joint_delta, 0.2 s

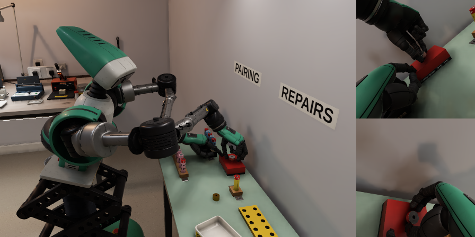R joints 123 33 -103 98 65 -80 86, 626 -95 853, 0 -2 -100, 95 -30 1, 30, tips 15 24 124, 24 69 126, 6 69 126, -10 40 65, -22 39 59. L joints 114 21 -107 120 27 -88 107, 532 -42 815, 41 -3 -91, -91 3 -41, 0, tips 33 -78 95, 29 -111 122, 5 -40 64, -10 -38 59, -22 -38 54. Torso joints 116. Base. Camera 368 -998 1402, 5 92 -39, 100 -5 -1

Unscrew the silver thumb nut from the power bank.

R493408500408535352704499t500500500m500500500r500500500l500500500 L497500500492513508492500t500500500i500509502m500499500r500500500l500500500 B500500500
